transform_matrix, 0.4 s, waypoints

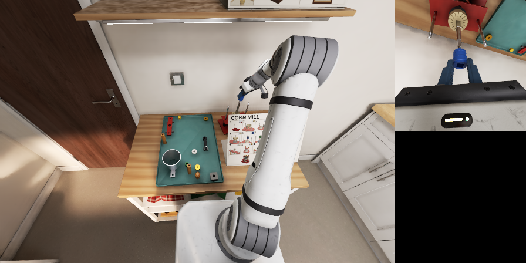R 704 -137 1123, 41 22 -89, -47 88 0, 25. Base. Head -2 50. Camera 2 148 1637, 65 -2 -76, -4 -100 0
matrix: -0.783 -0.470 0.407 0.704 -0.416 0.883 0.220 -0.137 -0.462 0.003 -0.887 1.123; gripper: 0.025
base: 0.000 0.000 0.000
head: -0.037 0.867

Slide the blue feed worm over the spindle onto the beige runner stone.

matrix: -0.784 -0.465 0.412 0.707 -0.411 0.885 0.219 -0.136 -0.466 0.002 -0.885 1.065; gripper: 0.000
